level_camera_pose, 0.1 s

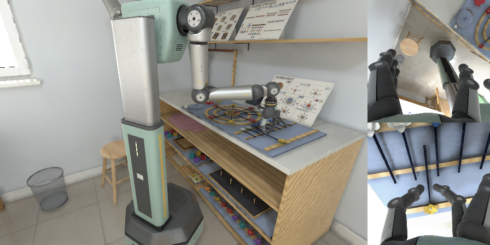R 464 454 969, 10 99 4, 89 -10 43, 17, tips 0 -19 145, 23 103 129, 0 16 147, -23 103 129. L -224 -7 1562, 0 100 0, 85 0 -53, 126, tips 0 76 145, 23 -74 147, 0 -74 147, -23 -74 147. Base. Camera 1308, -1 38 92, 100 2 0
R616614492510599504589490543017t500500500i500500500m500500500r500500500 L444498640500600500585500447126t500500500i500500500m500500500r500500500 B500500500

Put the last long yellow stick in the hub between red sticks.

R616614492510599504589490543016t500501500i500499500m500498499
